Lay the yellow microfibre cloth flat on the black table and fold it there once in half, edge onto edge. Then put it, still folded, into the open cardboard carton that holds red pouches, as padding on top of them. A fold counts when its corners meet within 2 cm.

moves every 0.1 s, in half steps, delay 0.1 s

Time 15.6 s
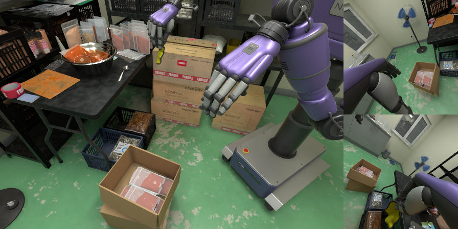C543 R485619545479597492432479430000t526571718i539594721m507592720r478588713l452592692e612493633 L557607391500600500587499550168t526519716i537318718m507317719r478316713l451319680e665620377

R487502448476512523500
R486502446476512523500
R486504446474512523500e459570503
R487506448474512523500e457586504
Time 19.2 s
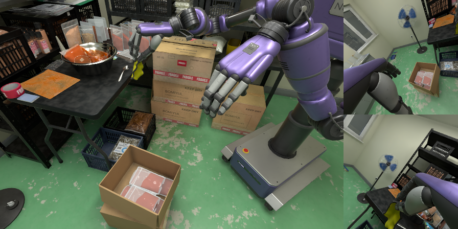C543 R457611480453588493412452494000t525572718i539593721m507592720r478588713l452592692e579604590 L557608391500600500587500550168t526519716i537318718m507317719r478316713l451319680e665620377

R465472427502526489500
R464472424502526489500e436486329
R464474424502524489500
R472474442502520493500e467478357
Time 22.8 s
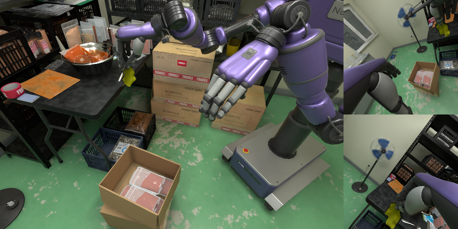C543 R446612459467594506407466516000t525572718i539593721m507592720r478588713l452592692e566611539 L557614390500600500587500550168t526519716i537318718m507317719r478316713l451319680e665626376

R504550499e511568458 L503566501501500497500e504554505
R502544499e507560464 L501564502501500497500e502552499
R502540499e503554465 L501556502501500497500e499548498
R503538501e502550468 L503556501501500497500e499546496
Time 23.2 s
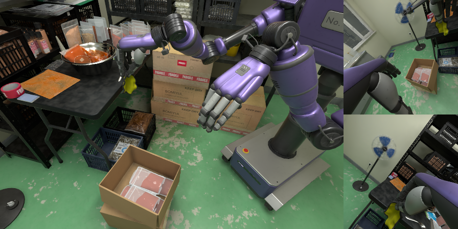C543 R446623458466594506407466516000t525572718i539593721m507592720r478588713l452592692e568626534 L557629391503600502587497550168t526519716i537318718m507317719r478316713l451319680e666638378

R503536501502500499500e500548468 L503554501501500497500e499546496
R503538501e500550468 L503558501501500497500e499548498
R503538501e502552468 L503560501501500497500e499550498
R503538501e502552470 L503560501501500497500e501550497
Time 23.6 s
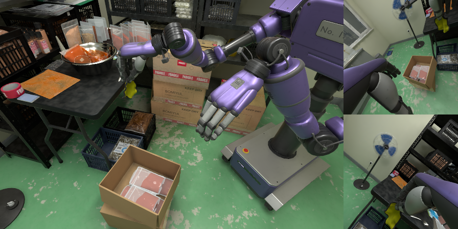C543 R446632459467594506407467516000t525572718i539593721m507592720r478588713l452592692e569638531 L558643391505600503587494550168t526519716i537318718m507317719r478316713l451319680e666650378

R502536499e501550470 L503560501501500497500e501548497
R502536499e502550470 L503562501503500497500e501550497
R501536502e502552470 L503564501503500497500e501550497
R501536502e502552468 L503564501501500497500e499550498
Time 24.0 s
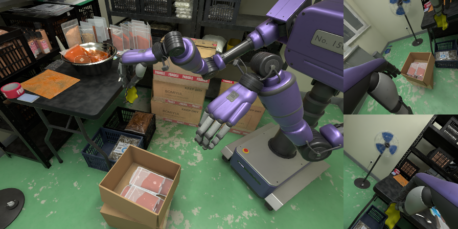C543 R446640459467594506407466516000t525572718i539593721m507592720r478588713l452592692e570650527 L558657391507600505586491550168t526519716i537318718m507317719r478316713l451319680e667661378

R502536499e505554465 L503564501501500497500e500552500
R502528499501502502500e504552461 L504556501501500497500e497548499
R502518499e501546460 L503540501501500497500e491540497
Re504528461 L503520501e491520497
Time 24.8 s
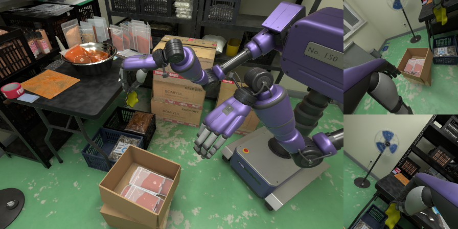C543 R446646458466594506408466516000t525572718i539593721m507592720r478588713l452592692e571663518 L558670392510599506586489550168t526519716i537318718m507317719r478316713l451319680e666673379

hold
L502496499
hold
hold
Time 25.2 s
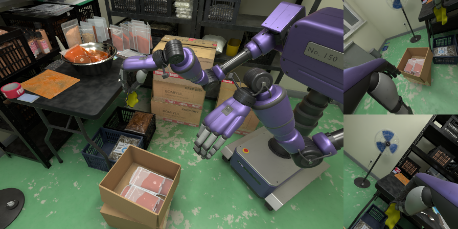C543 R446647459466594506408465516000t525572718i539593721m507592720r478588713l452592692e571663519 L558670391510599506586488550168t526519716i537318718m507317719r478316713l451319680e666673378

hold
hold
hold
hold
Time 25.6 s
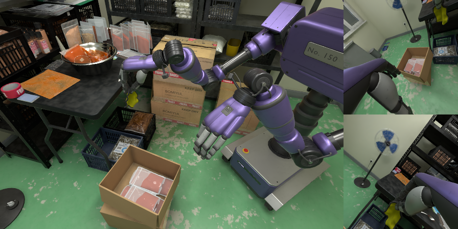C543 R446647459466594506408466516000t525572718i539593721m507592720r478588713l452592692e571664519 L558670391510599506586488550168t526519716i537318718m507317719r478316713l451319680e666673378

hold
hold
hold
hold
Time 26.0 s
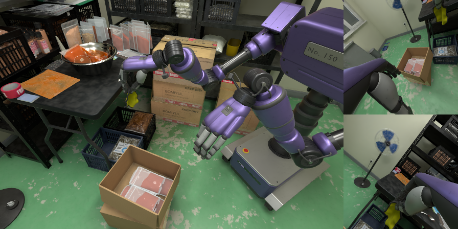C543 R446647459466594506408466516000t525572718i539593721m507592720r478588713l452592692e571664519 L558670391510599506586488550168t526519716i537318718m507317719r478316713l451319680e666673378

hold
hold
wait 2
R494500500499502498500
R484500501499504496500
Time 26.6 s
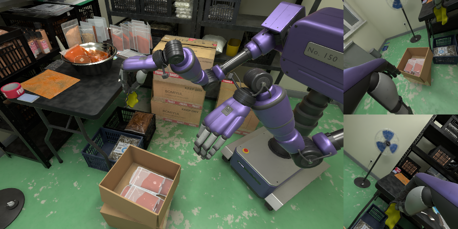C543 R445647458467594506407466517000t525572718i539593721m507592720r478588713l452592692e571663518 L558670391510599506586488550168t526519716i537318718m507317719r478316713l451319680e666673378

R466502501499508496500
R454502501498510494500
R448506501498510494500
R446506503499510496500
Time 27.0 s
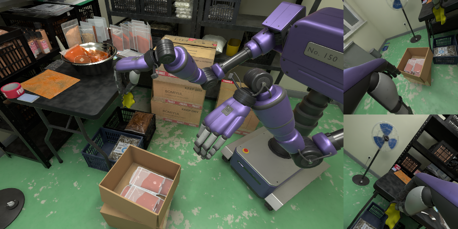C543 R436649459473596507407472524000t525572718i539593721m507592720r478588713l452592692e566655512 L558670391510599506586489550168t526519716i537318718m507317719r478316713l451319680e666673378

R447508505498506501500
R450510508
R453512510
R453512510
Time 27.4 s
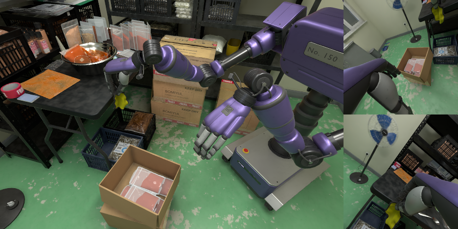C543 R424652460476597508407475526000t525572718i539593721m507592720r478588713l452592692e562648509 L558670391510599506586489550168t526519716i537318718m507317719r478316713l451319680e667673378

R453510510
R453508510
R453506510
R454506509
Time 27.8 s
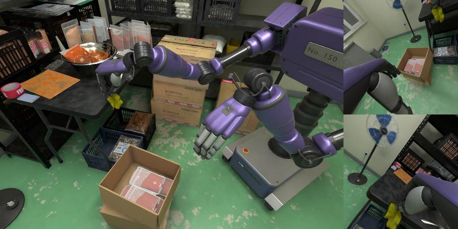C543 R413655461476597508407475526000t525572718i539593721m507592720r478588713l452592692e559642507 L558670391510599506586489550168t526519716i537318718m507317719r478316713l451319680e666673378

R456506508
R456506508
R459504510
R461502509
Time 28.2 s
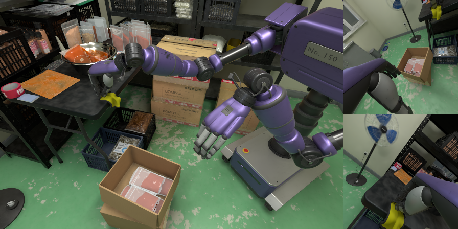C543 R403657463476597508407475526000t525572718i539593721m507592720r478588713l452592692e556634505 L558670391510599506586489550168t526519716i537318718m507317719r478316713l451319680e667673378

R463504508
R465504508
R467504509
R473502509
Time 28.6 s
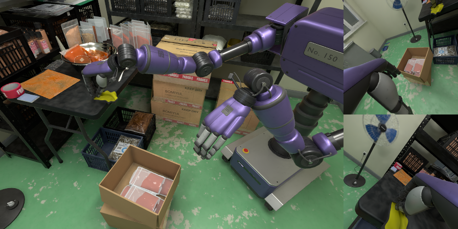C543 R394659464476597508407475526000t525572718i539593721m507592720r478588713l452592692e553624503 L558670391510599506586489550168t526519716i537318718m507317719r478316713l451319680e667673378

R481502506
R489504506
R497504505499502504500
hold
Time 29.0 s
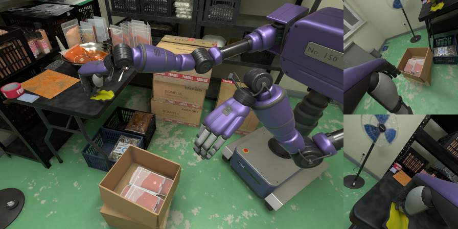C543 R390659465475596507407474527000t525572718i539593721m507592720r478588713l452592692e552620502 L558670391510599506586488550168t526519716i537318718m507317719r478316713l451319680e666673378

hold
R501504502501496502500
R496504499501490502500
R489504498500484500500
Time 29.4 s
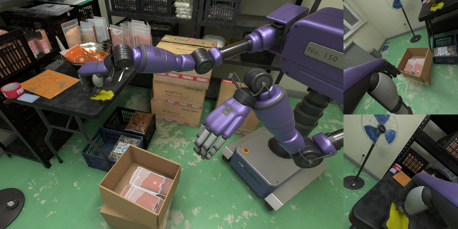C543 R390659464473596507407473523000t525572718i539593721m507592720r478588713l452592692e552621503 L558670391510599506586488550168t526519716i537318718m507317719r478316713l451319680e666673378

R484504497500478500500
R484504497499476503500
R487504498497478503500
R489504499497482503500
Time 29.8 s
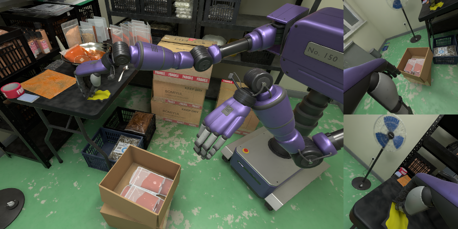C543 R385659463474596503404474507000t525572718i539593721m507592720r478588713l452592692e551617505 L558670391510599506586488550168t526519716i537318718m507317719r478316713l451319680e666673378

R494504500497488503500
hold
hold
hold
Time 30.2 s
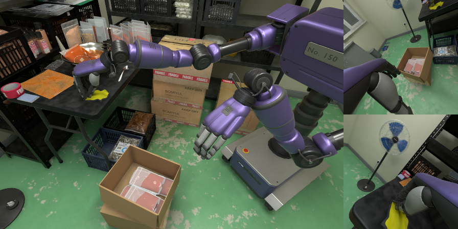C543 R384659462473596500404473502000t525572718i539593721m507592720r478588713l452592692e550617507 L558670391510599506586488550168t526519716i537318718m507317719r478316713l451319680e666673378

R503504503t503521493i497485495m500495497r500502500l500502500
R503502503501500502500t502503497i498506501m500507499r499511500l498512501
R503502503501500504500t501482500i498516499m500518499r500522500l498522501
R501500504t501475500i499520499m501515499r501517500l500519500
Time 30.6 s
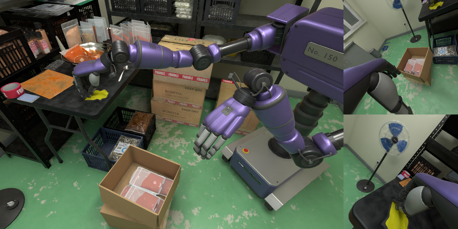C543 R383659462472596501404472502003t526570716i537600722m507600719r478601713l450605692e550618507 L558670391510599506586488550168t526519716i537318718m507317719r478316713l451319680e666673378

R501496504499500504500t501473501i500517499m500516500r501512499l502510499
R503498503499500504500t501477501i500509499r500509500l502508499
R501504504499500504500t501485501i500502499
R499504504499500504500t500488501
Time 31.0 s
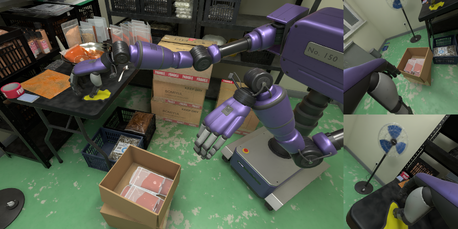C543 R382657462469595500405469502043t527547716i537616720m507616719r478616713l452619691e551619507 L558670391510599506586488550168t526519716i537318718m507317719r478316713l451319680e666673378

R501504504
R501502502501500504500
R501494502502500506500t500495502
R501484502500502506500t500497502
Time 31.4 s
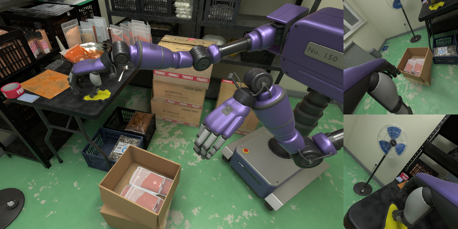C543 R380656462467594501406467501049t527540717i537616720m507616719r478617713l452620691e551619507 L558670391510599506586488550168t526519716i537318718m507317719r478316713l451319680e666673378

R499472504t500500501
R499460504499500504500t500504500
R506456504499500504500t500507500
R515464506501502504500t500507499
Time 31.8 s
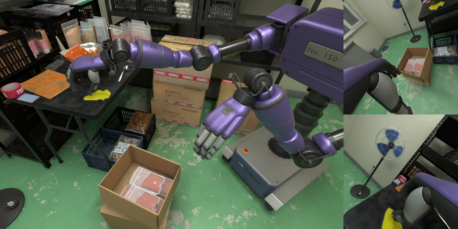C543 R380649462464593500407464502047t527543718i537616720m507616719r478617713l452620691e550619508 L558670391510599506586488550168t526519716i537318718m507317719r478316713l451319680e666673378

R534478506501506502500
R554490509499510498500
R565496512499510498500
R568496513501510496500
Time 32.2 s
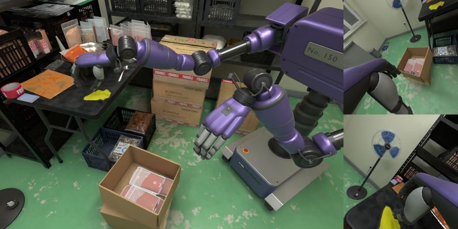C543 R390645464461592502408461508042t527547717i537616720m507616719r478617713l452620691e554633512 L558670391510599506586488550168t526519716i537318718m507317719r478316713l451319680e666673378

R569498511501512491500
R569496511503512491500e506514494
R569496511503510491500e506512494
R568498515502512489500e509510489
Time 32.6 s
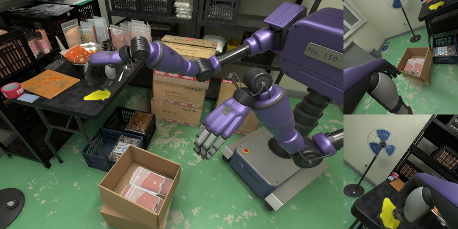C543 R405644467461592505409461516042t527547717i537616720m507616719r478617713l452620691e559645516 L558670391511599506586488550168t526519716i537318718m507317719r478316713l451319680e666673378

R568496513501512489500
R567494511503510491500
R551498508503508491500
R534500506503506491500
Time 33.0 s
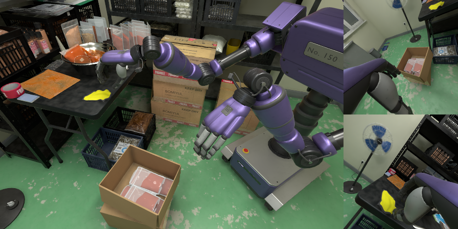C543 R419644470463593508410463524042t527547717i537616720m507616719r478617713l452620691e563652517 L558670391510599506586488550168t526519716i537318718m507317719r478316713l451319680e666673378

R515498501
R506498500
R502498499501500496500
hold
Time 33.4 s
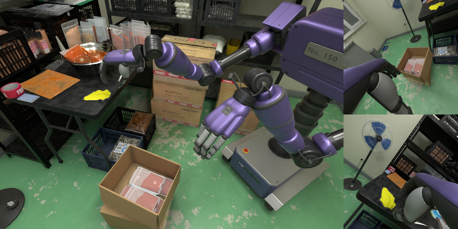C543 R421644470466594509409465524042t527547717i537616720m507616719r478617713l452620691e563652516 L558670391510599506586488550168t526519716i537318718m507317719r478316713l451319680e666673378

hold
hold
R504496499
hold
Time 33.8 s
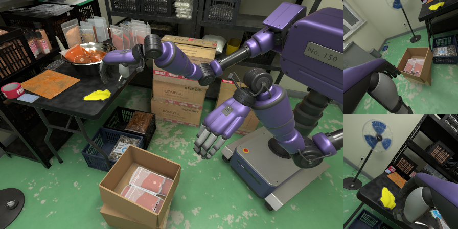C543 R421644470467594509409466524042t527547717i537616720m507616719r478617713l452620691e563651515 L558670391510599506586488550168t526519716i537318718m507317719r478316713l451319680e666673378

hold
hold
R499512490501498504500i500501500r500501500l500501500
R493530479501494510500
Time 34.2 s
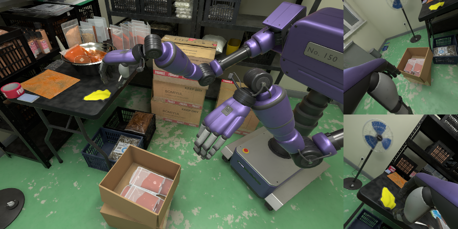C543 R421644469466594509409465524042t527547717i537616720m507616719r478617713l452620691e563652515 L558670391510599506586488550168t526519716i537318718m507317719r478316713l451319680e666673378

R487554467503490516500
R480566460504488520500
R483562461503490520500
R490552472501492516500
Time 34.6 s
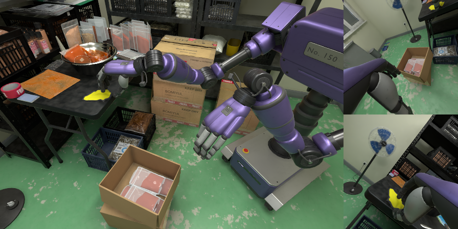C543 R416657461455589509413454516043t527548717i537617720m507616719r478618713l452621691e569660517 L558670391510599506586488550168t526519716i537318718m507317719r478316713l451319680e666673378

R496536487
R499526496499498504500
R503518501e501502502
R504518501499498503500e501502502
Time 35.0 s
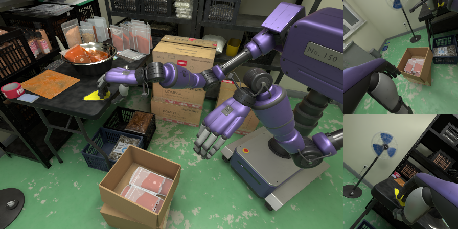C543 R415664459451587509415450514043t527547717i537617720m507616719r478618713l452621691e571664519 L558670391510599506586488550168t526519716i537318718m507317719r478316713l451319680e666673378

R505514503498500507500
R510512499501500515500i500499499r500498500l500498500
R514518497504500524500t500503499i500497499r500494500l500494500
R518520496506500530500t499499500i500499500m501500500r500499500l500499500
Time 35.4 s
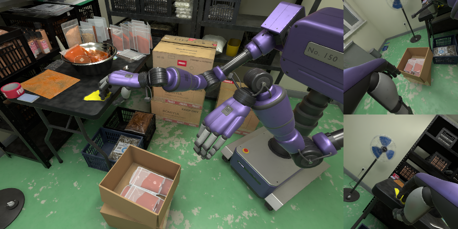C543 R416666459441580509421440513043t527548717i537616719m507618719r478615713l452618691e576670523 L558670391510599506586488550168t526519716i537318718m507317719r478316713l451319680e666673378

R521520495505500534500t500502500i500498500m500499500r500497500l500497500
R521520495505500534500t500505499i500496499m500498499
R518520496506500532500t501508499i500494499m500497499
R515518495506500530500t499500501i500497500m500497500r500496500l500496500
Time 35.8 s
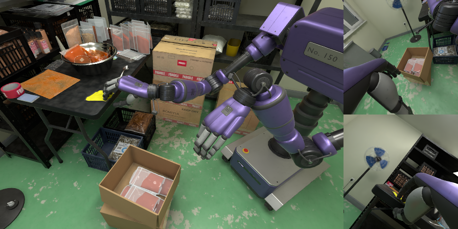C543 R419668458422561513439421510037t527553716i537616719m507617719r478613713l452616691e585680528 L558670391510599506586488550168t526519716i537318718m507317719r478316713l451319680e666673378

R511512496504500520500t499500501i500501500m500496500r500494500l500494500
R505506496503500509500t499501501m500496500r500494500l500494500
R500502500t500504500m500495500r500499499l500494500
R500500500t500504500m500495500l500494500
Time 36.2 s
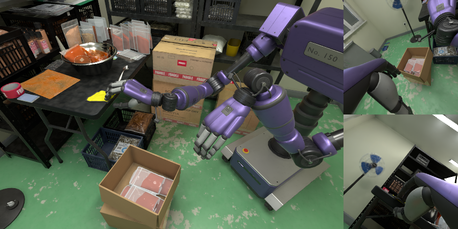C543 R420668457416552514449414508034t526554718i537617719m507614719r478610714l452608691e588682530 L558670391510599506586488550168t526519716i537318718m507317719r478316713l451319680e666673378

R500496500t500504500m500495500l500494500
R498496501t500503500m500499499l500494500
R500496500t500503500l500494500
R500494500t500503500l500494500
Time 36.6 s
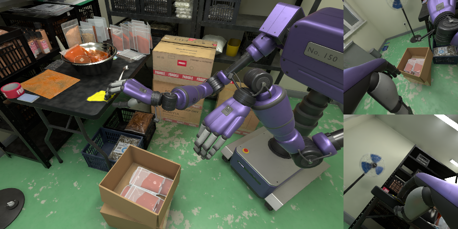C543 R420668457416553514448415508030t527559717i537617719m507613719r478610713l452600691e587682529 L558670391510599506586488550168t526519716i537318718m507317719r478316713l451319680e666673378

R501492502t500503500i500501500l500494500
R503490501t500503500l500494500
R504492501t500503500
R506492500t500503500
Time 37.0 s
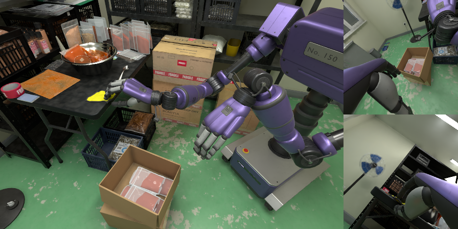C543 R420667457416553514448415508026t527563717i537617719m507613719r478610713l452592692e587682529 L558670391510599506586488550168t526519716i537318718m507317719r478316713l451319680e666673378

R508492499t499503500
R508492499t499503500
R506494500t500503500
R504494501t500503500
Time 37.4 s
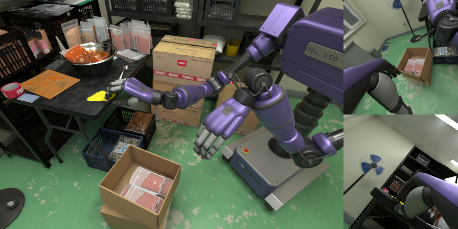C543 R421666457416553514448415508022t526567718i537618719m507613719r478610713l452592691e588682529 L558670391510599506586488550168t526519716i537318718m507317719r478316713l451319680e666673378

R502492499499500498500t500503500
R500488500498500494500t500503500
R497476503497500486500t500503500e477480482
R495464504495500479500t500503500
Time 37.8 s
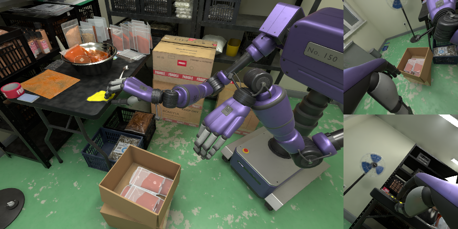C543 R421664457419557513443418509019t527570718i537618719m507613719r478610713l452592691e586681529 L558670391510599506586488550168t526519716i537318718m507317719r478316713l451319680e666673378

R497464503497500480500t500503500m500501500
R499472498497498484500t500503500
R500488500t500503500
R501492502500500500500t500503500
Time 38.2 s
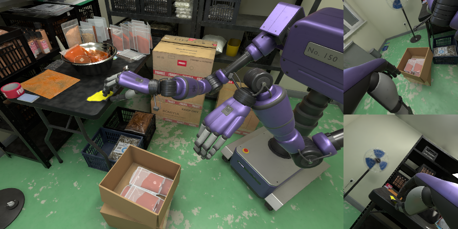C543 R420659457427567511433426511015t527574718i537618719m507614719r478610713l452592691e582677526 L558670391510599506586488550168t526519716i537318718m507317719r478316713l451319680e666673378

Rt500499500r500501500l499505500
Rt500505498i500496500m500498500r500500499l500522500
Rt499502500i500497500m500496500r500496500l500506500
Ri500496500m500496500l501493499
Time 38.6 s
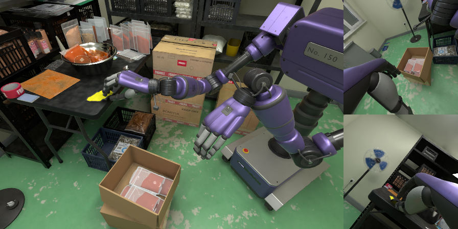C543 R420659457426567512434426510009t527578717i537615719m507612719r478609712l451606692e582677526 L558670391510599506586488550168t526519716i537318718m507317719r478316713l451319680e666673378

Ri500496500m500496500r500496501l501493499
Ri500496500m500496500r500495500l501494500
Ri500496500m500496500r500495500l500495500
Ri500496500m500496500r500495500
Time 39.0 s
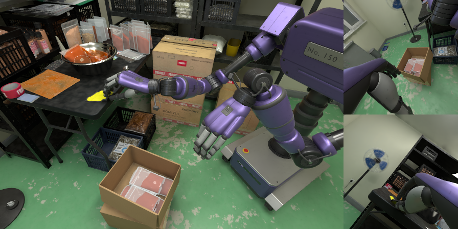C543 R421659457426567512434425510005t526577718i537610719m507606719r478603713l452594691e582677526 L558670391510599506586488550168t526519716i537318718m507317719r478316713l451319680e666673378

Ri500496500m500496500r500495500
Ri500495500m500496500r500495500
Ri500495500m500496500r500495500
Ri500495500m500495500r500495500
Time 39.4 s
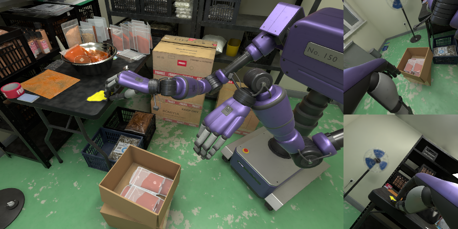C543 R421659457426567512434425510000t526577718i537604719m507601719r478596713l452592691e582677526 L558670391510599506586488550168t526519716i537318718m507317719r478316713l451319680e666673378

Ri500495500m500495500r500495500
Ri500495500m500495500r500494500
Ri500494500m500495500r500495500
Ri500494500m500494500
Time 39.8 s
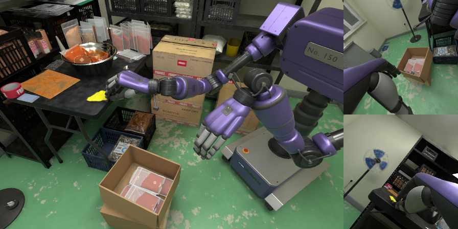C543 R421659457426567512434425510000t526574718i537599720m507596720r478589713l452592691e582677526 L558670391510599506586488550168t526519716i537318718m507317719r478316713l451319680e666673378

Ri500493499m500494499
Ri500492499m500493499
Ri500492499
Rt501504499i499492499
